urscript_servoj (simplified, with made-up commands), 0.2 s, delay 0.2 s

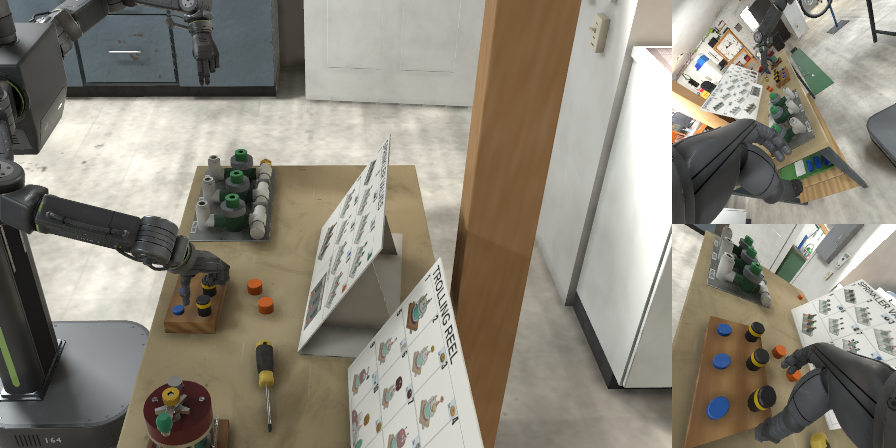R joints 88 73 -101 66 130 -59 -67, 525 -484 88, 0 0 -100, 69 72 0, 72, tips 13 -3 104, 20 82 106, 6 82 105, -8 34 55, -18 33 50. L joints 117 77 -113 109 124 -65 -50, 443 280 203, 1 0 -100, -26 97 0, 31, tips 13 -17 105, 20 -61 105, 6 -61 105, -9 -34 55, -18 -32 50. Torso joints 737. Base. Camera 745 -1588 995, 3 82 -56, 100 -3 1
right: servoj([1.5314, 1.2755, -1.7680, 1.1498, 2.2607, -1.0238, -1.1712])
right: rq_move(27)
right: set_thumb([0.013, -0.003, 0.104])
right: set_index([0.020, 0.082, 0.106])
right: set_middle([0.006, 0.082, 0.105])
right: set_ring([-0.008, 0.034, 0.055])
right: set_little([-0.018, 0.033, 0.050])
left: servoj([2.0350, 1.3370, -1.9648, 1.8987, 2.1623, -1.1370, -0.8716])
left: rq_move(155)
left: set_thumb([0.013, -0.017, 0.105])
left: set_index([0.020, -0.061, 0.105])
left: set_middle([0.006, -0.061, 0.105])
left: set_ring([-0.009, -0.034, 0.055])
left: set_little([-0.018, -0.032, 0.050])
set_torso([0.737])
set_base([0.000, 0.000, 0.0000])

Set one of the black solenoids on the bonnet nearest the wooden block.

right: servoj([1.5295, 1.2859, -1.7670, 1.1624, 2.2582, -1.0205, -1.1699])
right: rq_move(77)
right: set_thumb([0.013, 0.008, 0.104])
right: set_index([0.020, 0.073, 0.106])
right: set_middle([0.006, 0.072, 0.105])
right: set_little([-0.018, 0.033, 0.049])
left: set_middle([0.005, -0.061, 0.105])
set_base([0.000, 0.000, 0.0005])
